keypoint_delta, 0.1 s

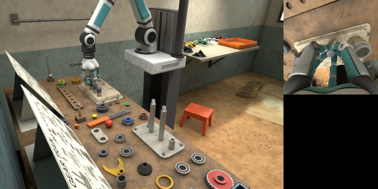R -284 494 1122, 0 100 0, 54 0 84, 19, tips 0 -16 145, 10 -13 144, 16 7 144, -1 19 144, -18 0 145. Base. Camera 572, 2 45 89, 100 -4 0

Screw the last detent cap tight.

R501498501492500501505500502t501526481i479532474m461485470r501458470l543487467 B500500500
